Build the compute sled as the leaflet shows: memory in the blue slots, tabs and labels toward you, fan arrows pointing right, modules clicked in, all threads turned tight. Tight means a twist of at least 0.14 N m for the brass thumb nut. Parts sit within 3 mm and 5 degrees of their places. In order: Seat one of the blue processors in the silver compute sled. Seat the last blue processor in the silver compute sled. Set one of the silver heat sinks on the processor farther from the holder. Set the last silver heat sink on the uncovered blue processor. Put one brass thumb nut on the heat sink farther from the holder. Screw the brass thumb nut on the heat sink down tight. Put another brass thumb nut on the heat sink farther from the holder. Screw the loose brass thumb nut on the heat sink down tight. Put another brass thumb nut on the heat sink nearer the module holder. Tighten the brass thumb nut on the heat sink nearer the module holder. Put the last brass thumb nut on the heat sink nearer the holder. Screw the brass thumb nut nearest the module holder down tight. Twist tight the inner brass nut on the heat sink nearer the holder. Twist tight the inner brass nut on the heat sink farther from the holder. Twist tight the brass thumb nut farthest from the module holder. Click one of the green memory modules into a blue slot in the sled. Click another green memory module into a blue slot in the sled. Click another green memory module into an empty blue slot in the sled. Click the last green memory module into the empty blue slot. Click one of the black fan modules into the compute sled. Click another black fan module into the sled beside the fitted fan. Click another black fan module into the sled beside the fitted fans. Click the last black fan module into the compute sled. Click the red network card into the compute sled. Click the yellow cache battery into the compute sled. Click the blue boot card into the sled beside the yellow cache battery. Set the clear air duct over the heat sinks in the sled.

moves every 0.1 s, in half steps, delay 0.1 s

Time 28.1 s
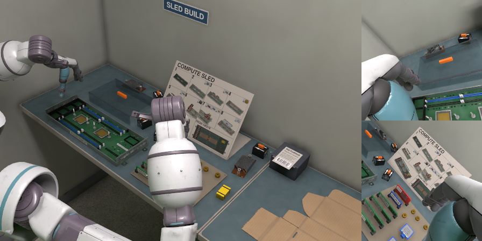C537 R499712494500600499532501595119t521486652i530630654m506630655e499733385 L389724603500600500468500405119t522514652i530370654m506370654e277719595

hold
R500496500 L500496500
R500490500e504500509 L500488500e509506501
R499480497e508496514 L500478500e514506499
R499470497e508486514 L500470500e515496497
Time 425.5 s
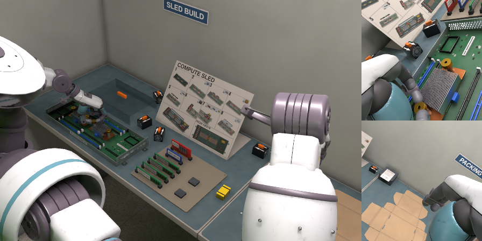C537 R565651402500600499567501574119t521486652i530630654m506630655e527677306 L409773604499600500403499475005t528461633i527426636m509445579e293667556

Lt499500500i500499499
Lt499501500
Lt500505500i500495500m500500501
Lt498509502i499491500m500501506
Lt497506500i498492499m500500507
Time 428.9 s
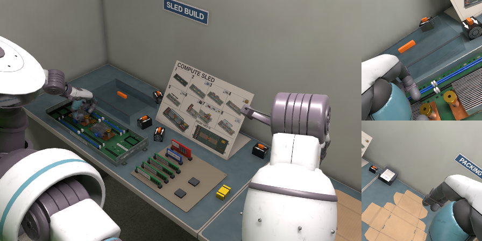C537 R565651402500600499567501574119t521486652i530630654m506630655e527677306 L398770612500600499442499419016t524468633i525416635m509445593e285668551

L499512497503464499500
L501510498501464498500e522494517
L500508500500466500500e524494518
L502502501501478503500
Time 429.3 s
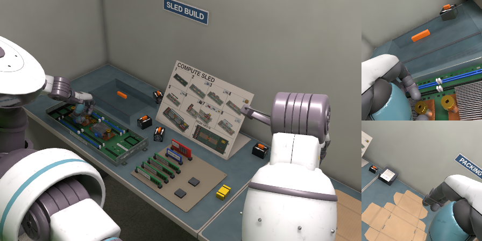C537 R565651402500600499567501574119t521486652i530630654m506630655e527677306 L398773611501600500467500406016t524468633i525416635m509445593e289668554

L501502498
hold
hold
hold
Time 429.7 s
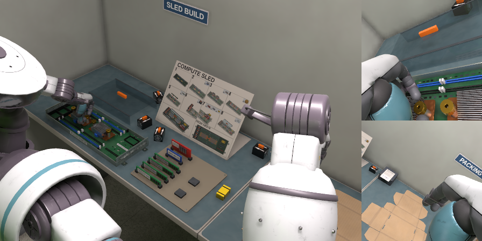C537 R565651402500600499567501574119t521486652i530630654m506630655e527677306 L398773611500600501476500403016t524468633i525416635m509445593e292668556

hold
L502500501498500499500t500497500i501504500
Lt500496500i501505500
Lt500496500i501505500
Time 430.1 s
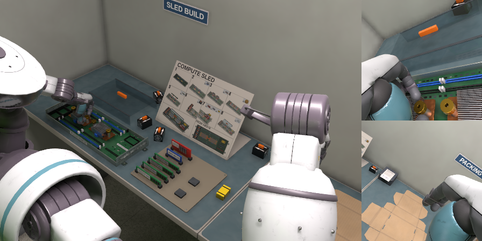C537 R565651402500600499567501574119t521486652i530630654m506630655e527677306 L398773611500600500476500403016t524467634i526417635m509445593e292668556

Lt500497500i500505500
Li500505500
L499500502500502500500t500498500i501505500
L499500502500516500500t500497500i500500499
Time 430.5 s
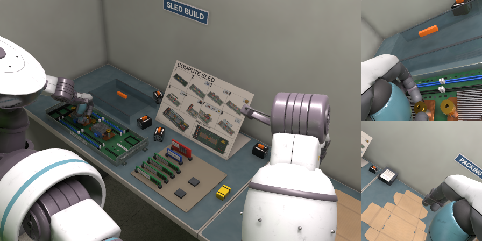C537 R565651402500600499567501574119t521486652i530630654m506630655e527677306 L398773611500600500476500403008t524463634i526424636m509445593e291668556

L500500500500530500500t500499498i501503498
L500500500500534500500t500492496i501509496m500500497
L501500503499534497500t501487493i503515493m500501496
L502500501498536499500t501486494i503516492
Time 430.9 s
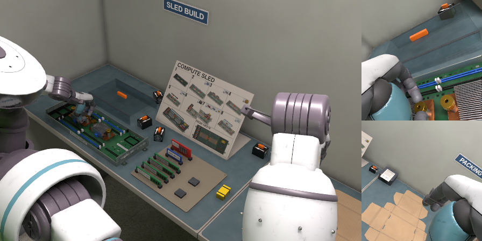C537 R565651402500600499567501574119t521486652i530630654m506630655e527677306 L399773612499600500459500409006t525461633i527425635m509445592e289668554

L501500498498536499500t501484493i503517492m500500496
L503500499500536500500m500500496
L503500499500536500500m500500496
L501500498498536499500m500500496
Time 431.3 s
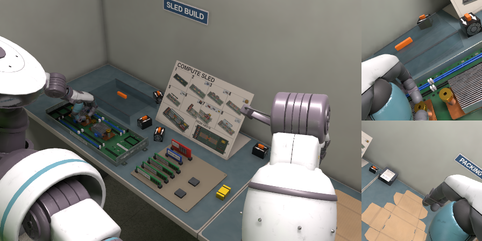C537 R565651402500600499567501574119t521486652i530630654m506630655e527677306 L399773612499600500436499423004t526461633i527426635m509446586e286668552

L501502498499536497500
L503502499501536498500m500500496
L501502498500536500500
L502502501499538502500e511492509
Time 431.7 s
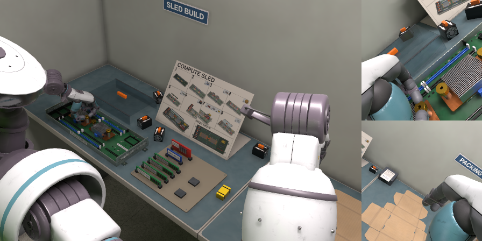C537 R565651402500600499567501574119t521486652i530630654m506630655e527677306 L399773612500600500418500442004t526461633i527426636m509446582e286668552

L503502499500538500500m500499498
L503502499500536500500
L501502498500534500500
L501502498500524500500
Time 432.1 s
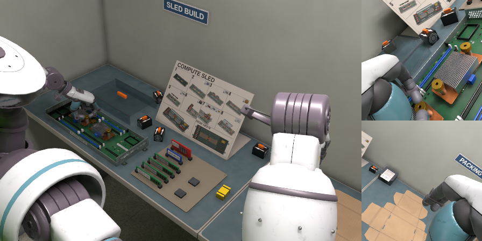C537 R565651402500600499567501574119t521486652i530630654m506630655e527677306 L399773612500600500406500466005t528461633i527426636m509445579e288667553

hold
hold
hold
Lt498492497i502509496
Lt501500500i500501500
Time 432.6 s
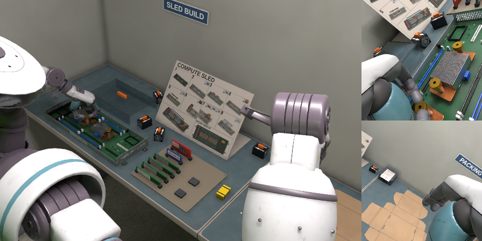C537 R565651402500600499567501574119t521486652i530630654m506630655e527677306 L399773612500600500403500475005t528461633i527426636m509445579e289668554

Lt500501500i500499500
hold
Lt499501500
L500500500i500499500
Lt499505500i499495499m500500501
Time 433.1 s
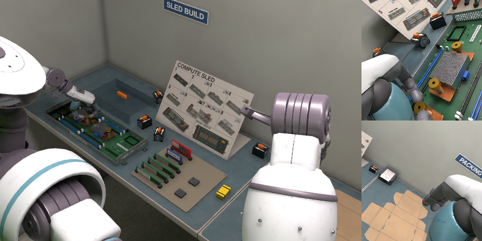C537 R565651402500600499567501574119t521486652i530630654m506630655e527677306 L400773612500600500403500476008t529463633i526424636m509445579e289668554

Lt498509501i499491499m500501507
Lt496507500m500502509
Lt497501500i500497500m500501509
Lt498497500m500499507
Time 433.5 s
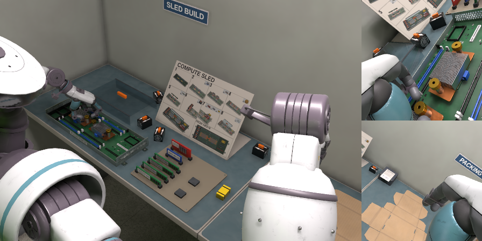C537 R565651402500600499567501574119t521486652i530630654m506630655e527677306 L400773612500600500403500476019t526471633i525415635m509447586e289668554

Lt499497500i500501500
Lm499499503
hold
Lm500500501
L500494500
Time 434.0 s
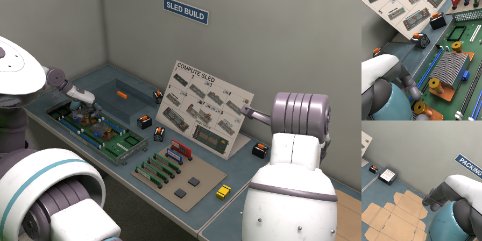C537 R565651402500600499567501574119t521486652i530630654m506630655e527677306 L400773612500600500403500476016t524467633i525416635m508445592e289668554

L500484500
L495470504500498500500
L486456513500494500500
L471452527500484500500
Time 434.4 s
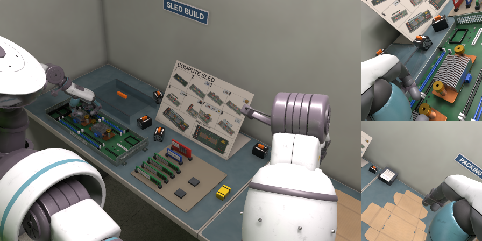C537 R565651402499600499567501574119t521486652i530630654m506630655e527677306 L398767613500600500403500474016t524467633i525416635m509445593e286667552

L452462546500474500500
L439478557500470500500
L435490560500468500500
L440504556500470500500
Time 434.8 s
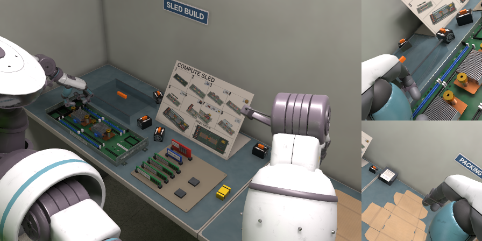C537 R565651402500600499567501574119t521486652i530630654m506630655e527677306 L388761623500600500410500457016t524467633i525416635m509445593e282667548

L450518547500474500500
L465524533502482501500
L483526518502490501500
L494520506
